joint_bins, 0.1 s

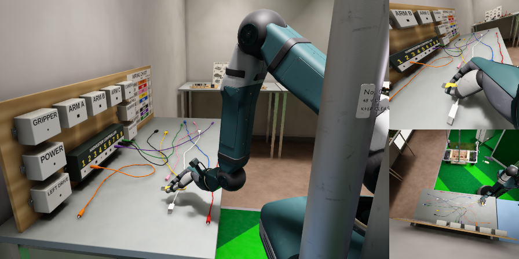R joints -44 46 130 -59 68, 425 404 55, 6 83 -55, 100 -7 0, 4, tips 16 33 125, 16 59 126, 6 45 64. Torso joints 635. Base. Camera -325 334 491, 95 -1 -31, -1 -100 -1

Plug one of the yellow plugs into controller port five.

131 129 129 126 128 0 128 128 128 128 128 128 128 128 128 128 128 128 131
